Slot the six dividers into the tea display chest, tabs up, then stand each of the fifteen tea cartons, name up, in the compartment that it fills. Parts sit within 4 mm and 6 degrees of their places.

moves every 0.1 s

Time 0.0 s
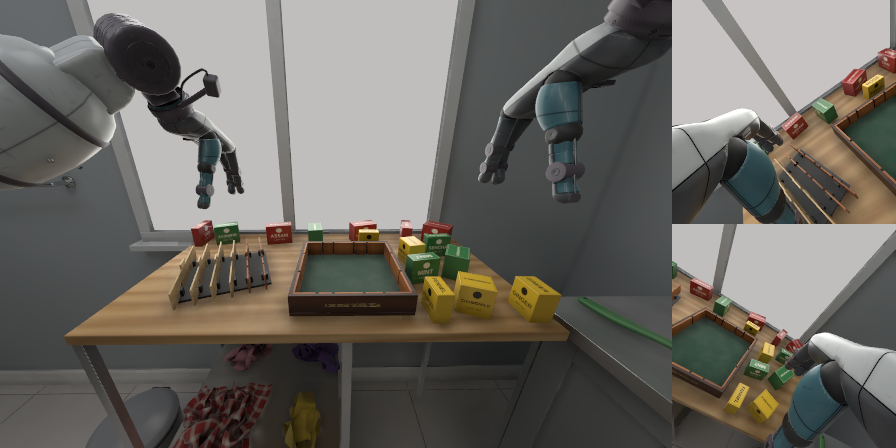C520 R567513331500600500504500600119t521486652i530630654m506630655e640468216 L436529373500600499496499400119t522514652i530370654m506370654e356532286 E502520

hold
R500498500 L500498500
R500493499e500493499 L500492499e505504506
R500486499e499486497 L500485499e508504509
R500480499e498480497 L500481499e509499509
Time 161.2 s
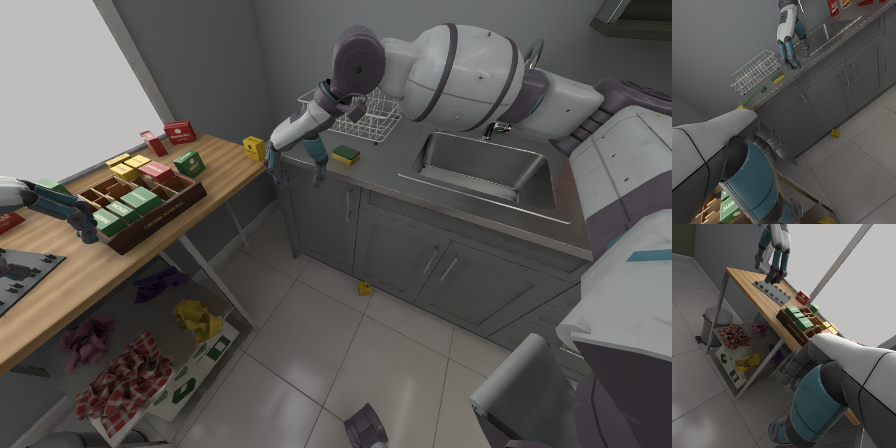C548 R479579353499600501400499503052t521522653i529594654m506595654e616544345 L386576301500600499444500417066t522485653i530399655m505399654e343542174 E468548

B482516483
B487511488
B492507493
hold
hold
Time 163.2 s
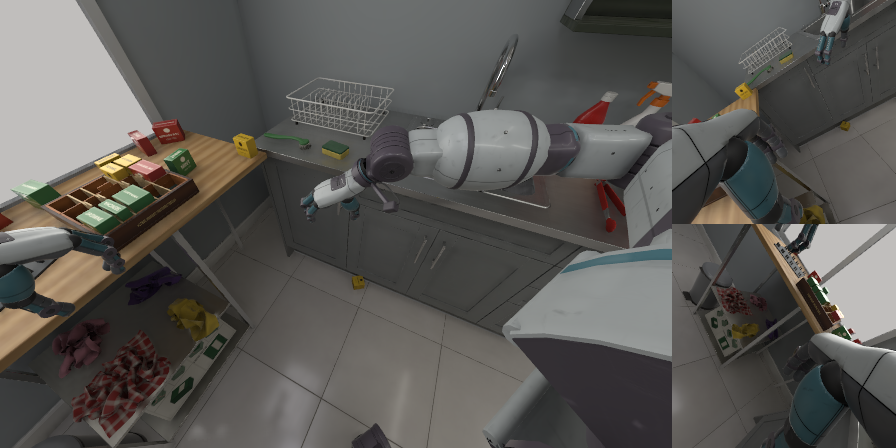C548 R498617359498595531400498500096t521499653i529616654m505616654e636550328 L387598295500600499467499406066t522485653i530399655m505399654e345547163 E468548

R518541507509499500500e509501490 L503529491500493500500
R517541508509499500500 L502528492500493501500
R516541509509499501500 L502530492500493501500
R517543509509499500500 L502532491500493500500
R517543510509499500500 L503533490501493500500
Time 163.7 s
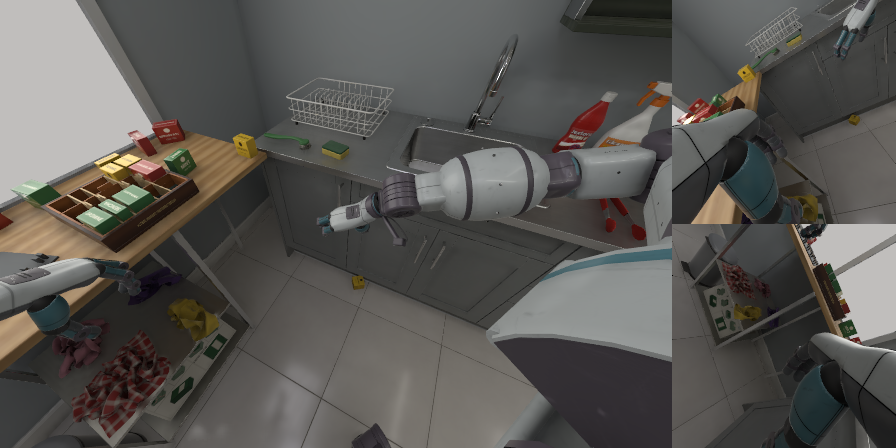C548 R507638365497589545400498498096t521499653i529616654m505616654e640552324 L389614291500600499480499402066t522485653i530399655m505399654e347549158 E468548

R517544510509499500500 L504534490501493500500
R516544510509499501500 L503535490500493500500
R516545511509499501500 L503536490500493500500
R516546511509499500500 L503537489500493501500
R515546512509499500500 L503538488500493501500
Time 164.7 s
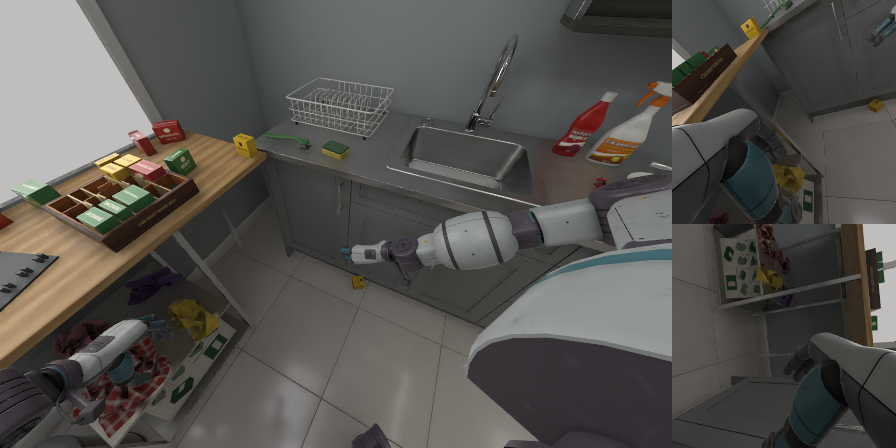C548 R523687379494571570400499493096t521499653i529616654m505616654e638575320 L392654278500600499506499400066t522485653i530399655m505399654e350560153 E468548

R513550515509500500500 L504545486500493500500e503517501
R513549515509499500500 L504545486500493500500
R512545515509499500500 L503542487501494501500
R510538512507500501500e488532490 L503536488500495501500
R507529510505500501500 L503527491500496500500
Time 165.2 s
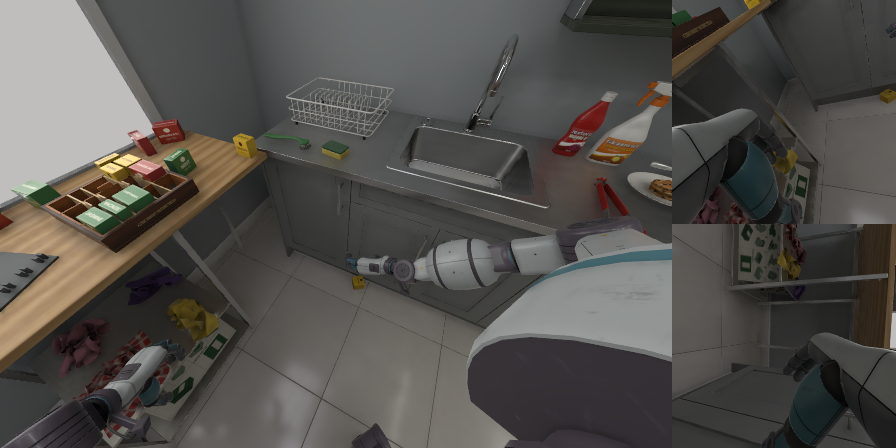C548 R530711386493560580400499491096t521499653i529616654m506616654e632595314 L394677271500600499518499402066t522485653i530399655m505399654e352570153 E468548

R504517507504500500500 L502516495
R501508503 L500508497500499500500
R500502501 L500503499
hold
L500500500
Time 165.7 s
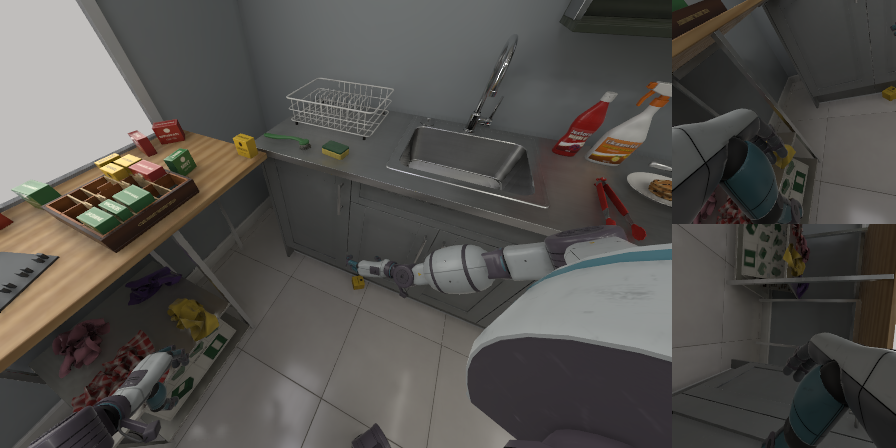C548 R531716388493557582400500491096t521499653i529616654m505616654e630599313 L395681270500600499520499402066t522485653i530399655m505399654e352572154 E468548

hold
hold
R501502500 L500502500
R501506499e502508496 L500506499e501508498
R501510499e503514494 L501509499e502515495
R501513498e503517494 L501512499e503519495
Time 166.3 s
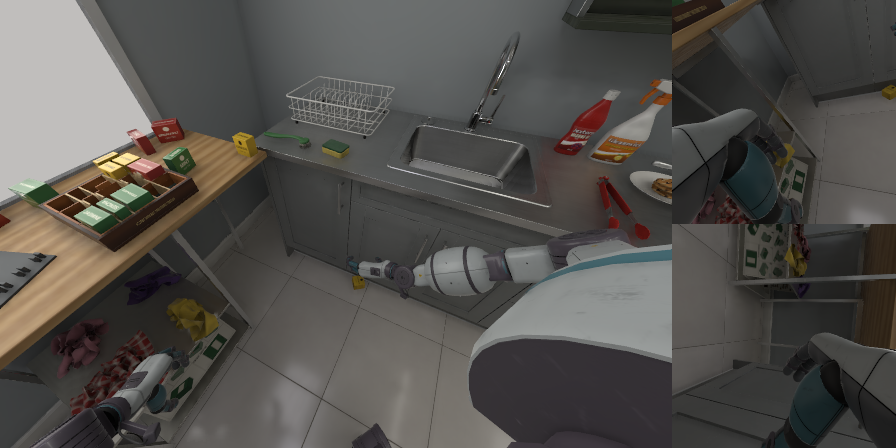C548 R532717386493558581400500491096t521499653i529616654m506616654e631599311 L395682269500600499520499402066t522485653i530399655m505399654e353573152 E468548

R500513501e502518495 L500514500e502520496
R500519499e502522495 L500519499e502523496
R500521500500500500500e502524495 L500521500e502526496
R500522500e501526494 L500523500e502527497
R500525500e500528494 L500526500e503529498
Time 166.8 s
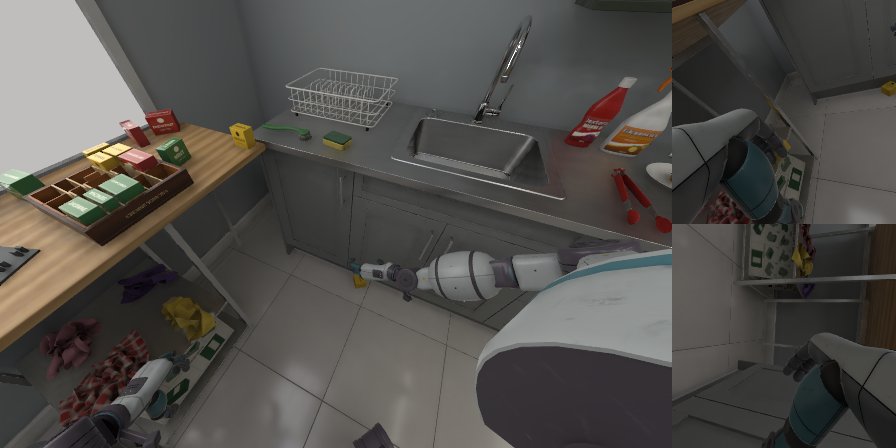C548 R533716384493558581400500491096t521499653i529616654m505616654e633601305 L397681266500600499520499402066t522485653i530399655m505399654e356575147 E468548

R500526500e499528495 L500526500e503529498
R500523501e500526496 L500524500e502527498
R500522500e500525496 L500522501500500500500e501525498
R500522500e500523497 L500522500e501524499
R500521500e500523497 L500521500e501523499
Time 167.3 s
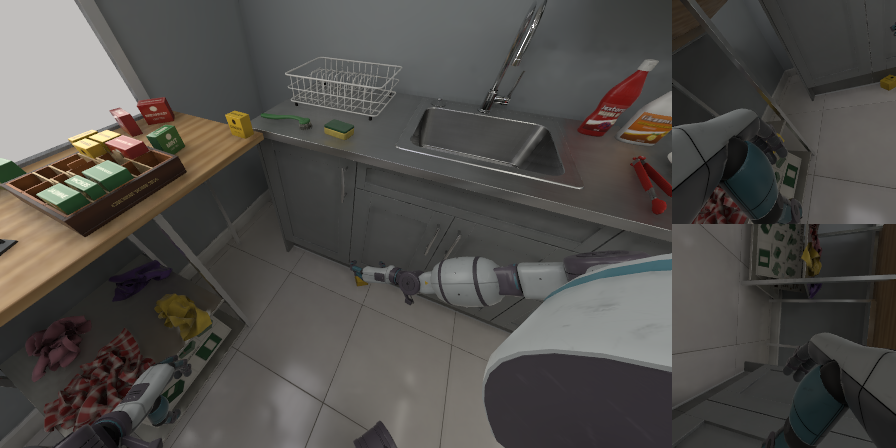C548 R535717381493558581400500491096t521499653i529616654m505616654e635603301 L399682263500600499520499402066t522485653i530399655m505399654e358577144 E468548

R500521501e500522497 L500521500e501523499
R500521500e500522498 L500521500e501523499
R500520500e500522498 L500521500e501523499
R500520499e500521498 L500520500e501523499
R500520500e500521499 L500520500e501522499
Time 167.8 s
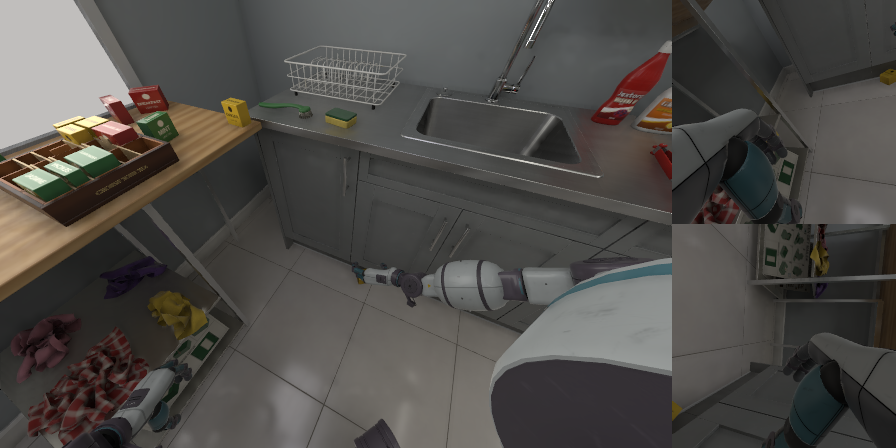C548 R536717379493558581400500491096t521499653i529616654m505616654e636603297 L400682261500600499520499402066t522485653i530399655m505399654e360578141 E468548

R500521501e499522499 L500522500e501523499
R499522500e499523498 L500522500e501523500
R499521499e500522498 L500520500e500522500
R500520500e501521499 L500520500e500522499
R500522500e500522499 L500522500e501524500
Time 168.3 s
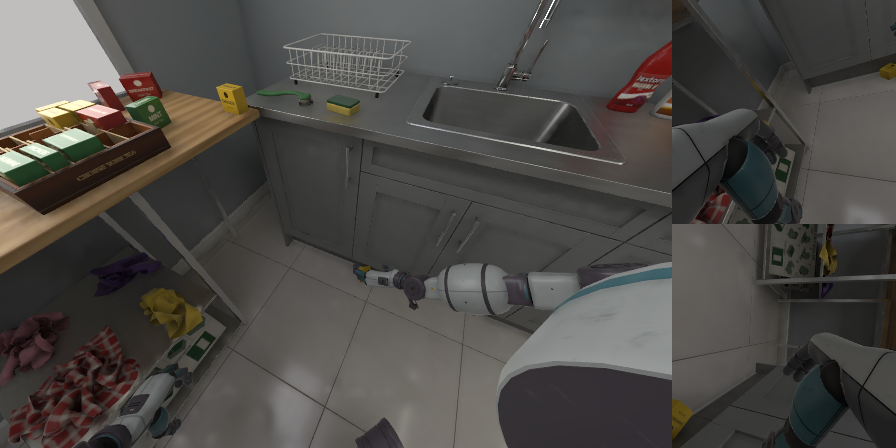C548 R538716377493558581400500491096t521499653i529616654m505616654e638603294 L401682259500600499520499402066t522485653i530399655m505399654e362578138 E468548

R500523500e500522499 L500523500e500524500
R500522500e500522500 L500521501e500523500
R500520501e501521500 L500520500e499522500
R500521500e501522500 L500522500e500523500
R500522500e501522500 L500523500e500524500
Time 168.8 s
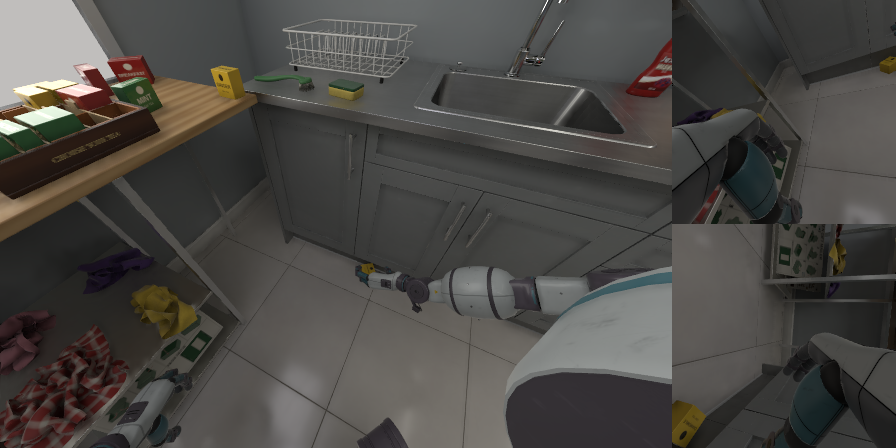C548 R540716373493558581400500491096t521499653i529616654m505616654e640602291 L403681255500600499520499402066t522485653i530399655m505399654e364578135 E468548

R500522500e500522500 L500523500e500524500
R500521500e501521500 L500521500e499522500
R500522500e501522500 L500521500e499523500
R500522500e501523500 L500522501e499524500
R500523500e501523500 L500523500e499524501
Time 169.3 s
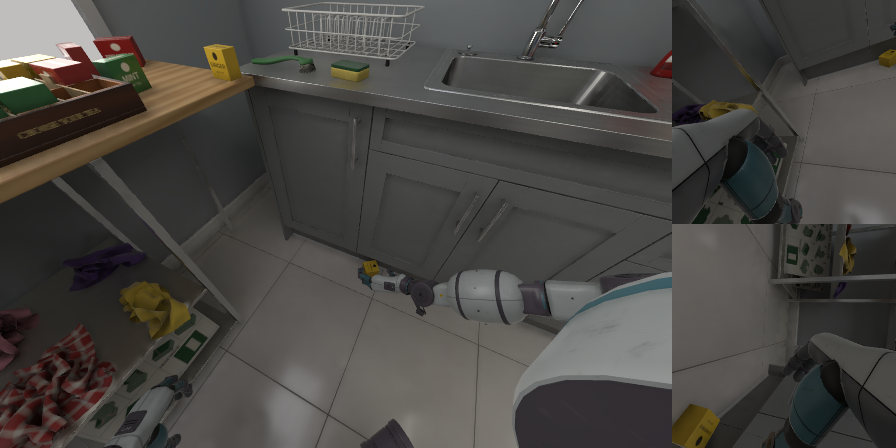C548 R542714370493558581400500491096t521499653i529616654m505616654e643601287 L406679252500600499520499402066t522485653i530399655m505399654e366577131 E468548

R500522500e501522501 L500521500e499523500
R500520501e501521501 L500521500e498522500
R499520501e501522501 L500521500e499522501
R499521500e500522500 L499522500e499523500
R500520501e501521500 L499520500e499522500
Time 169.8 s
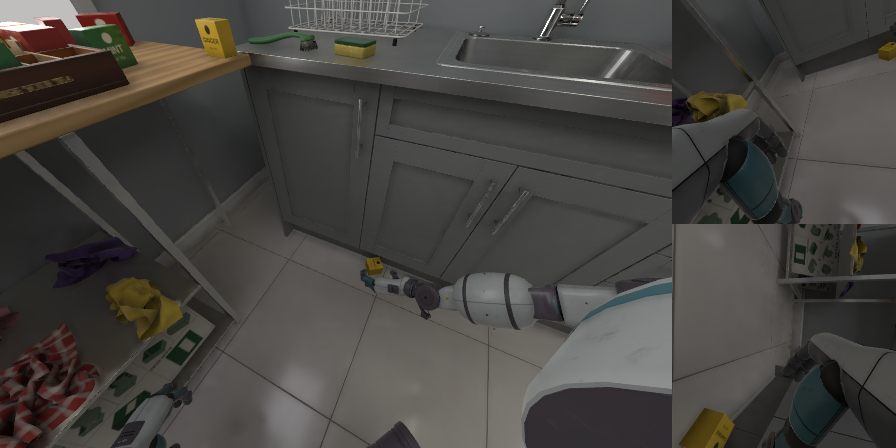C548 R545711366493558581400500491096t521499653i529616654m505616654e645599284 L408676248500600499520499402066t522485653i530399655m505399654e368575127 E468548

R500520500e501521500 L500520500e499521500
R499520500e500521500 L500520501e499522501
R499519501e500520500 L500520501e499521500
R500518501e501520500 L500518500e500520500
R500518501e501519499 L500518500e500520499
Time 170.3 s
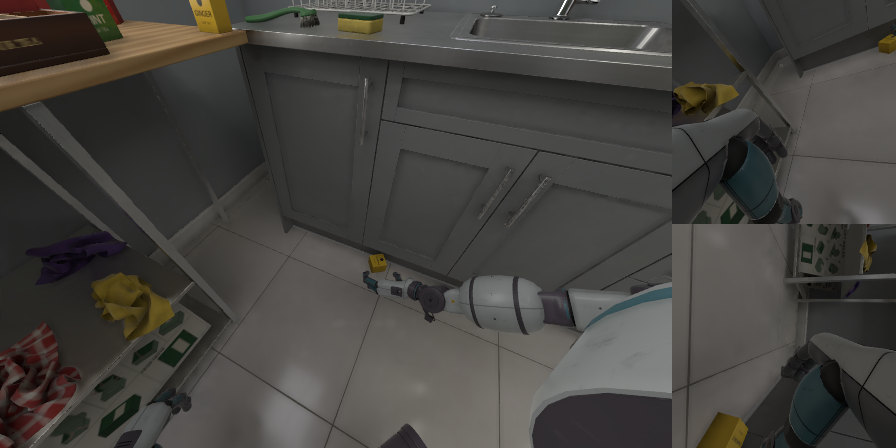C548 R547709363493558581400500491096t521499653i529616654m505616654e648597280 L410674245500600499520499402066t522485653i530399655m505399654e369573124 E468548

R500516501e501518499 L500517500e500519499
R499513500e501516499 L500514501e500516499
R500510500e501512498 L500510500e501513498
R500507500e500509497 L500507500e503511497
R500504500e499507497 L500504500
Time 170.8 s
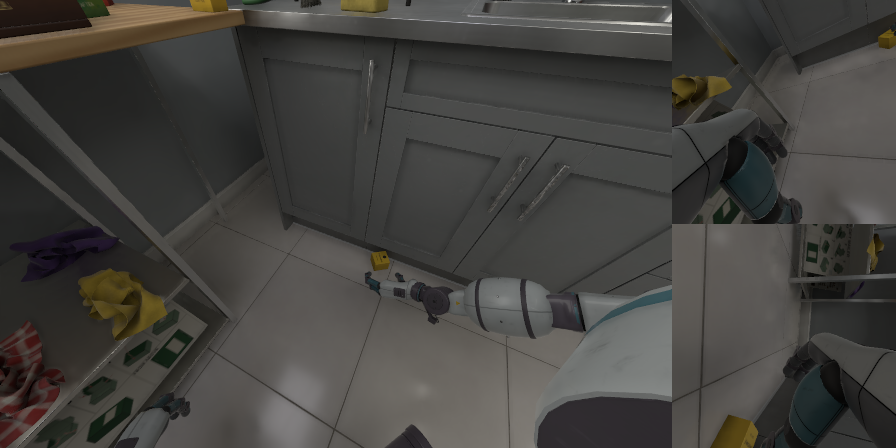C548 R548707361493558581400500491096t521499653i529616654m505616654e650596277 L411672243500600499520499402066t522485653i530399655m505399654e371573120 E468548

hold
hold
R500501500
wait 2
R501501501
R501502502
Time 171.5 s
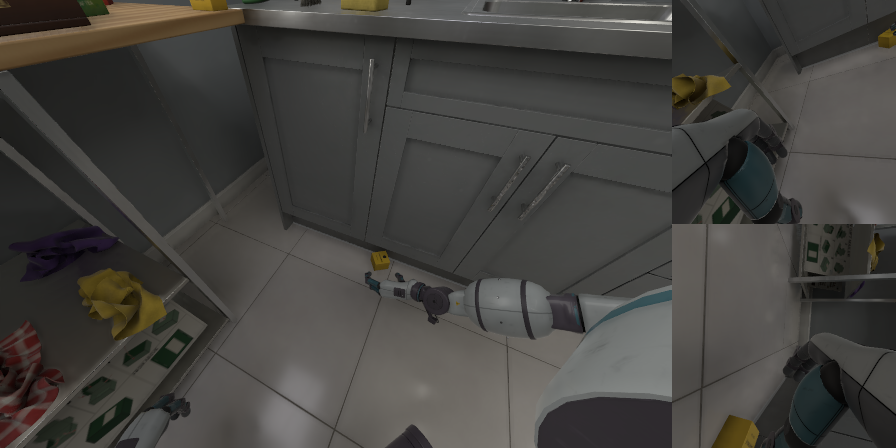C548 R548707361493558581400500491096t521499653i529616654m505616654e650596277 L412672242500600499520499402066t522485653i530399655m505399654e371573120 E468548

R503505505
R505509508
R508513515501500500500
R510518520
R510522526
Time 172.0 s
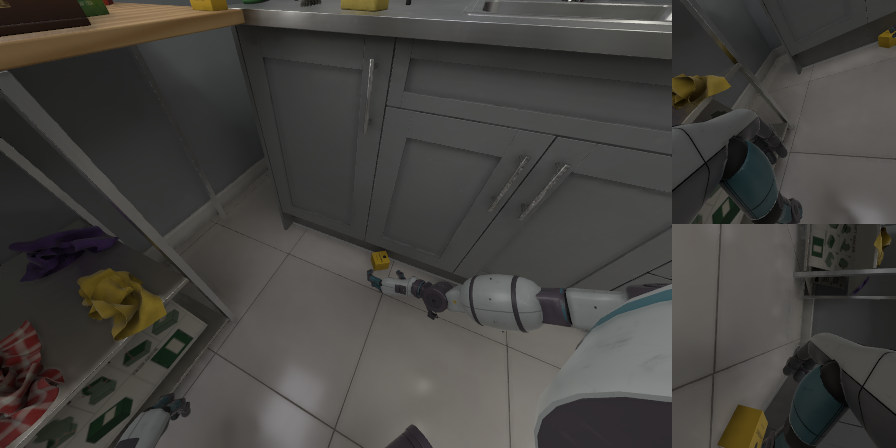C548 R552714368493557582400500491096t521499653i529616654m505616654e647598281 L412672242500600499520499402066t522485653i530399655m505399654e371573120 E468548

R509526530
R507527533
R504527534
R502525533500500500500
R500523530
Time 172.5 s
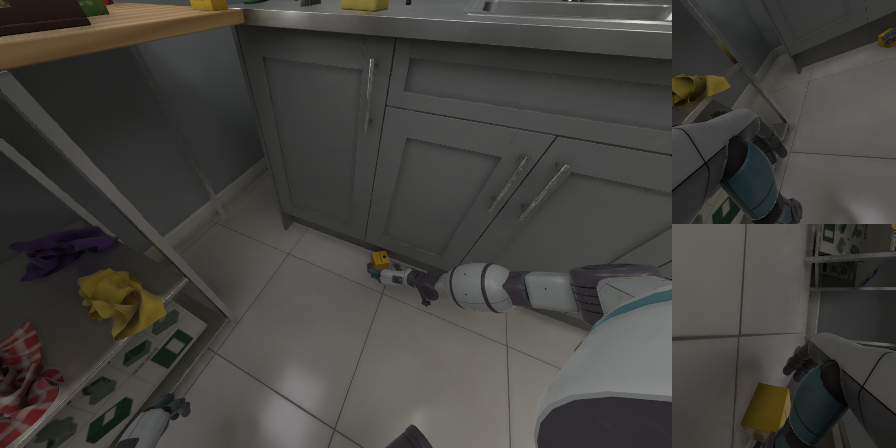C548 R554727386492556583400499491096t521499653i529616654m505616654e634604294 L412672242500600499520499402066t522485653i530399655m505399654e371573120 E468548

R499519525
R498515520
R498510514
R498506508
R499503504
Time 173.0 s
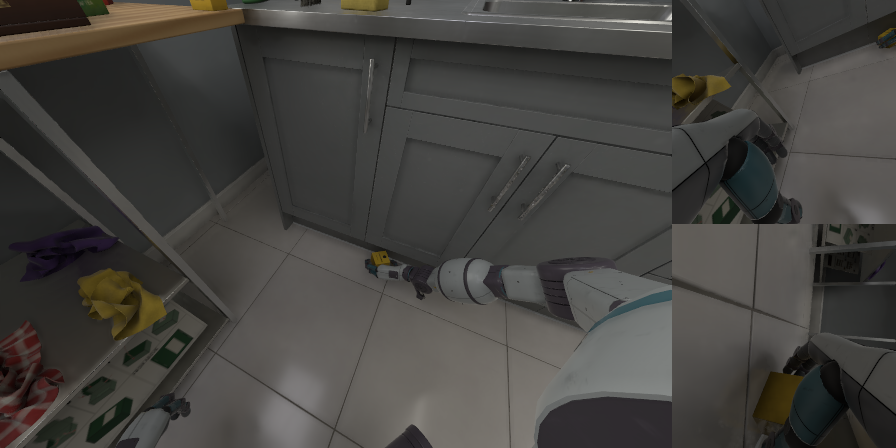C548 R553733394493556582400500491096t521499653i529616654m505616654e624608301 L412672242500600499520499402066t522485653i530399655m505399654e371573120 E468548

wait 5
R501500500
hold
hold
hold
Rt500504500i500495500m500496500
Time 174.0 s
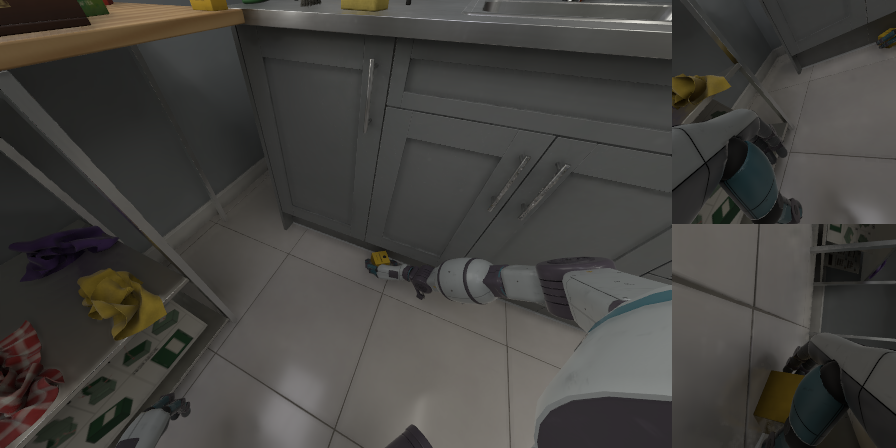C548 R553733394493556582400500491096t521500653i529616654m505616654e623608301 L412672242500600499520499402066t522485653i530399655m505399654e371573120 E468548

R500499499t500507500i500492500m500492500
Rt500510500i500489500m500490500
R500501500t500511500i500489500m500490500
Rt500511500i500494500m500490500
Rt500509500i500495500m500495500
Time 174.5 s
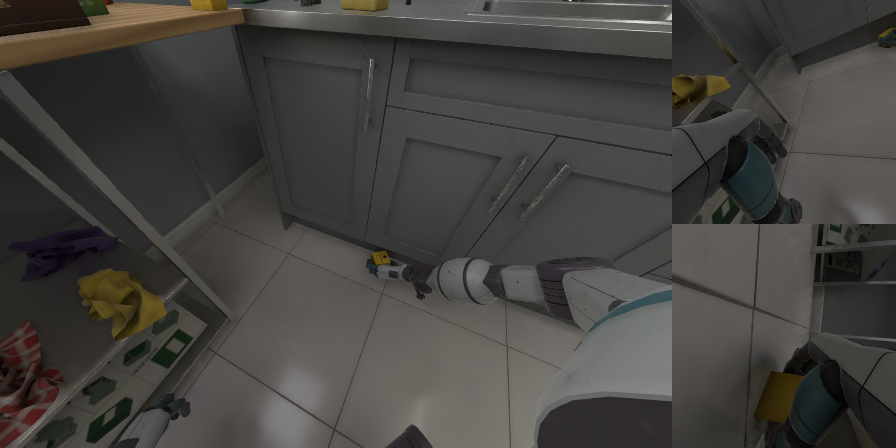C548 R553734394493556582400500491069t521513653i529602654m506603654e623608301 L412672242500600499520499402066t522485653i530399655m505399654e371573120 E468548

Rt500502500m501500500
Rt501510500i500492500m500497500
Rt501520498i500486499m500493499
Rt501523498i500485499m500492499
Rt501525497i500483498m500491499
R500499499m500490499
R501497496
R501494492
R501488484
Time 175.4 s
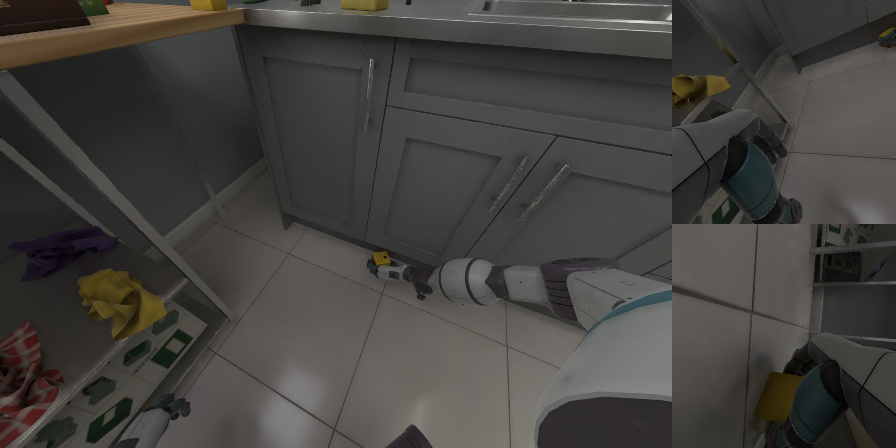C548 R554732393493556582400500492066t522514653i530600655m506601655e625607300 L412672242500600499520499402066t522485653i530399655m505399654e371573120 E468548

R501483476
R499476468
R496471462
R491467456
R487464453
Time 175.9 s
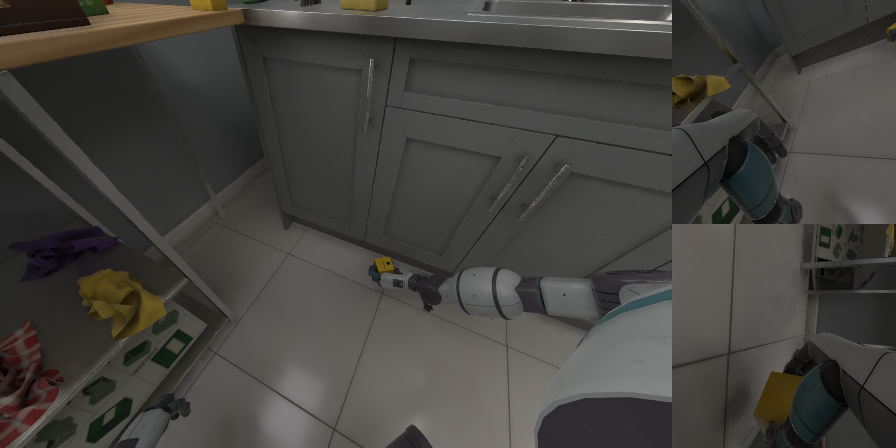C548 R552719375493557582400500492066t522514653i530600655m506601655e641600287 L412672242500600499520499402066t522485653i530399655m505399654e371573120 E468548

R484464453 L500500500500500501500
R482466457e520491472
R483472465e514491483
R486479475e508492493
R491488485e504496498
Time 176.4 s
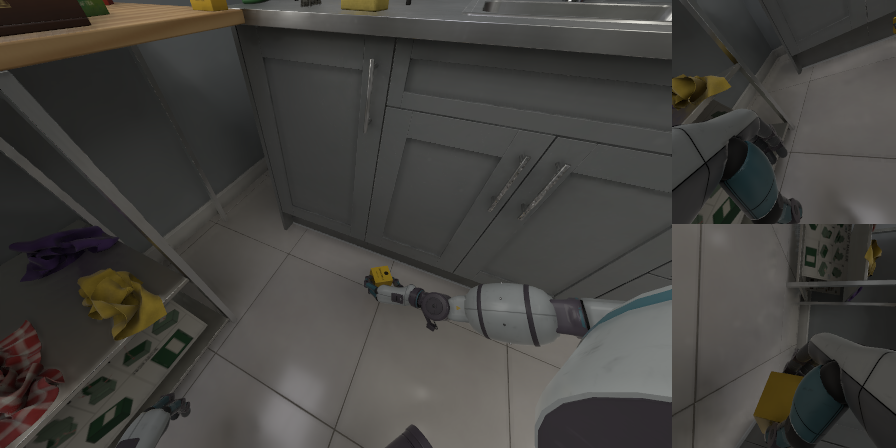C548 R544704354493557582400500491066t522514653i530600655m506601655e651595275 L412672243500600499520499402066t522485653i530399655m505399654e372573120 E468548

R495494493e502498499
R498499497
hold
hold
hold
R500499500 L500499500
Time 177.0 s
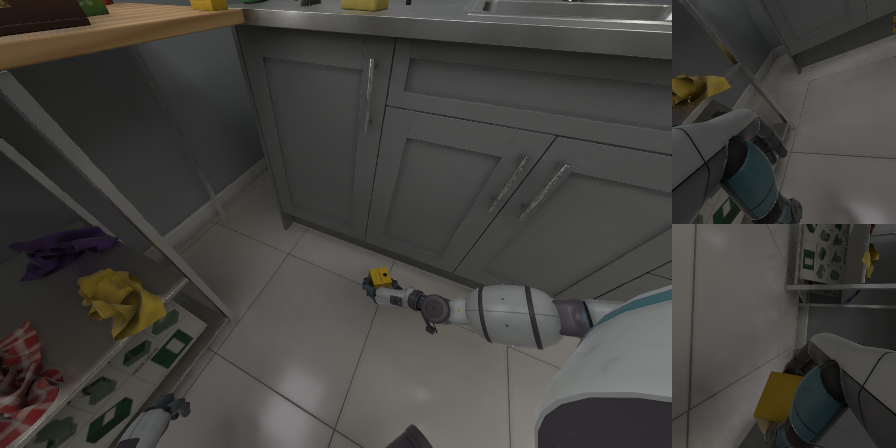C548 R542702352493556582400500491066t522514653i530600655m506601655e651595275 L412672242500600499520499402066t522485653i530399655m505399654e372573120 E468548

R500497500e500500496 L500497500e503500497
R500493500e501499491 L500494500e505499495
R500490500e501497489 L500491500e505496495
R500486501e501494489 L500487500e505492495
R500483500e501491489 L500484500e505489495
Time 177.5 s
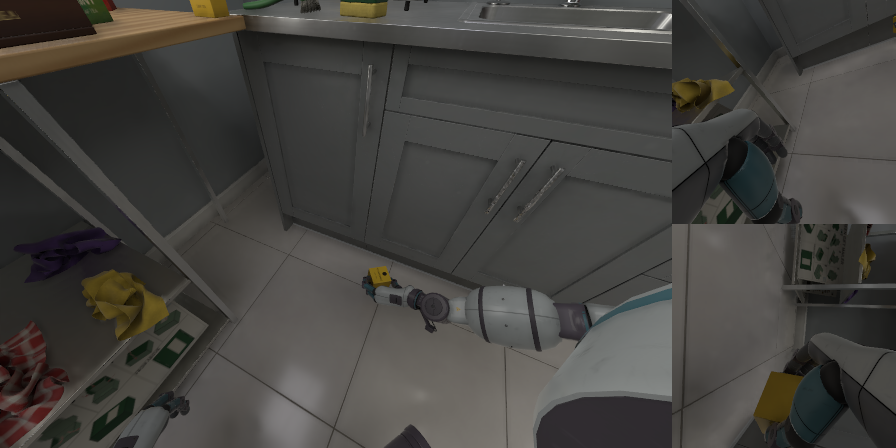C548 R542702353492557582400499491066t522514653i530600655m506601655e651596272 L411672243500600499520499402066t522485653i530399655m505399654e373574119 E468548

R500480500e501488488 L500480500e506487495
R500477500e500486489 L500477500501500500500e506484494
R500473501e501483490 L500474500e505481494
R500472500e502481492 L500473500e504481495
R499476500501500500500e500483492 L500476501e505483496
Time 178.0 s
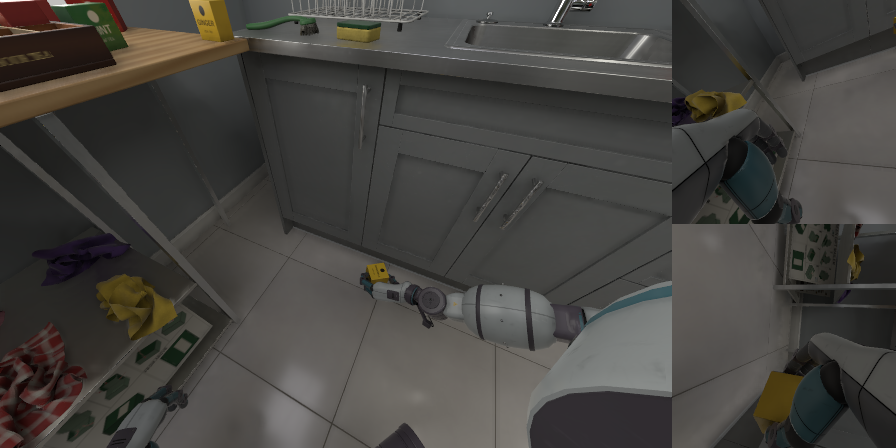C548 R540700356492557582400499491066t522514653i530600655m506601655e650600270 L409671247500600500520500402066t522485653i530399655m505399654e374578120 E468548

R499478501e499484492 L500477501e506484497
R500479501e498485491 L499478501e506484497
R500478500e499483492 L500479500e506483497
R500477500e499481493 L500477500e505482497
R500476500e499481494 L500476500e505482496
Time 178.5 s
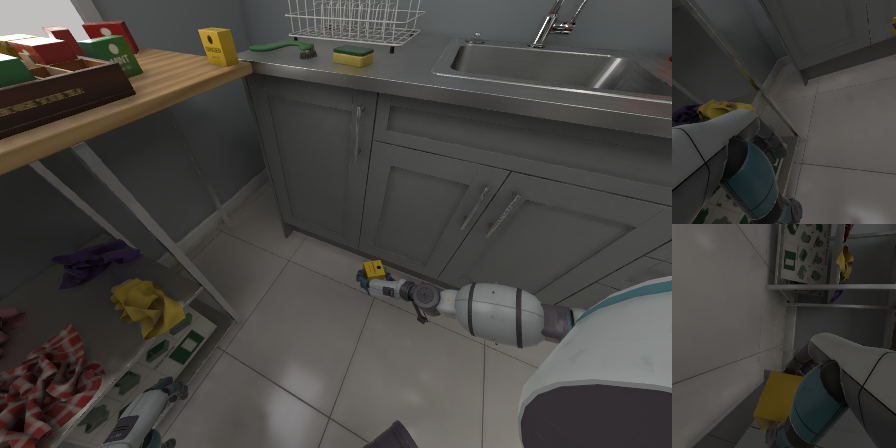C548 R537702361492556583400500491066t522514653i530600655m506601655e647605269 L406672251500600500520500402066t522485653i530399655m505399654e374582122 E468548

R500479500e499483494 L500479500e506483497
R500479500e499482494 L500480500e505483497
R500479500e499482494 L500479500e505483497
R500480500e499483495 L499479500e505483497
R500481500e499483496 L500481500e505484498
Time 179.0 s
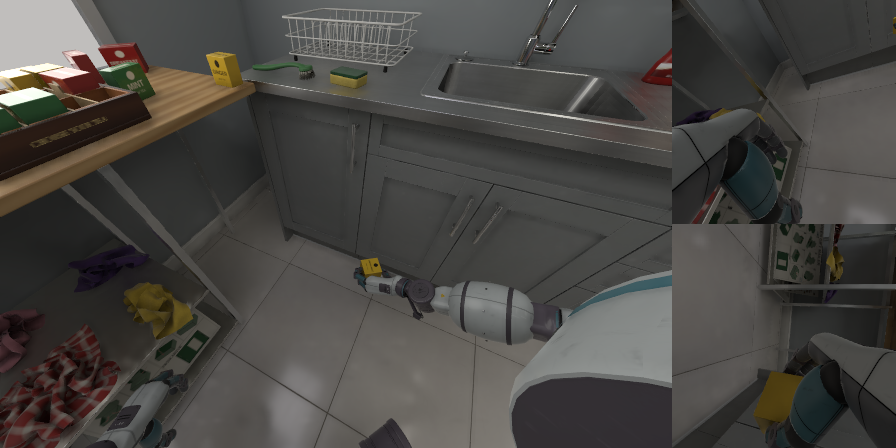C548 R535704364492556583400499491066t522514653i530600655m506601655e644609270 L404674255500600500520500402066t522485653i530399655m505399654e375586124 E468548

R500480501e499482496 L500481500e504483498
R500478500e500480497 L500478500e504482498
R500478500e500480497 L500478500e504482498
R500479500e499481497 L500479500e504483498
R500481500e499482497 L500481500e504483498
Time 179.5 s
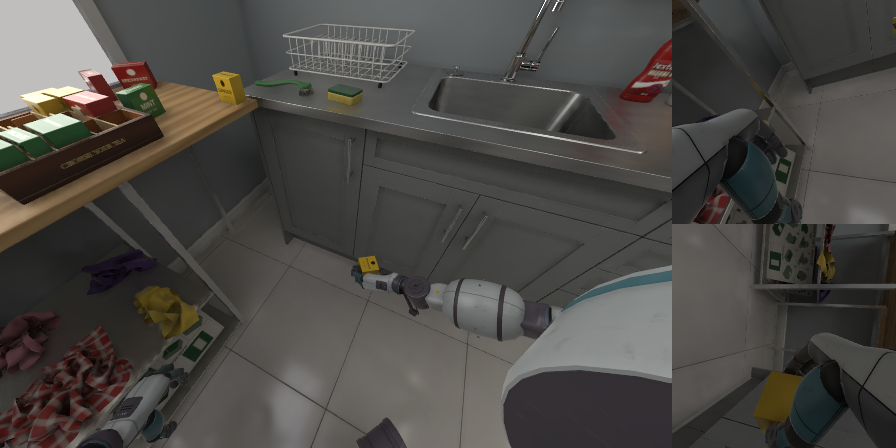C548 R533705368492556583400499491066t522514653i530600655m506601655e642611271 L402676258500600500520500402066t522485653i530399655m505399654e375589126 E468548

R500479500e500480498 L500479500e503482499
R500479500e500480498 L500479500e503482499
R500478500e501479499 L500478500e503482498
R500479499e501480499 L500479500e503483498
R500479500e500481499 L500480500e503483499
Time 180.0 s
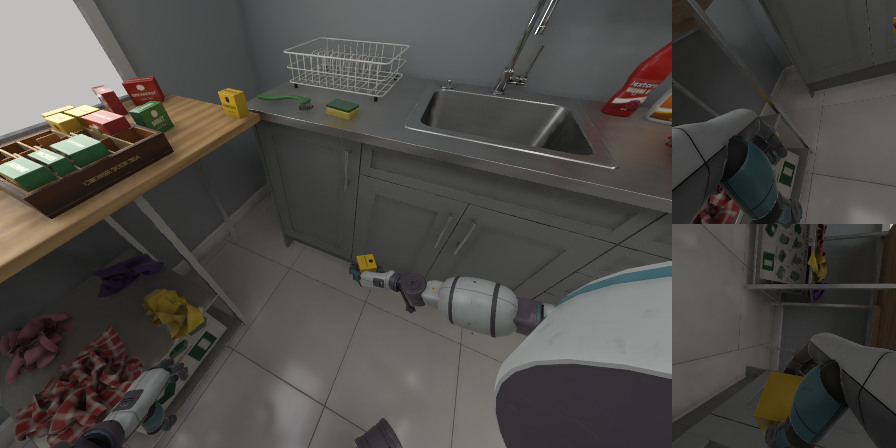C548 R531706371492556583400499491066t522514653i530600655m506601655e640614274 L400677261500600500520500402066t522485653i530399655m505399654e375592128 E468548

R500479500e500481499 L500479500e502483499
R500480500e500481499 L500479500e502483499
R500481500e500482499 L500481500e502483499
R500480500e500481499 L500481500e502483499
R500479500e501480499 L500480500e502483499
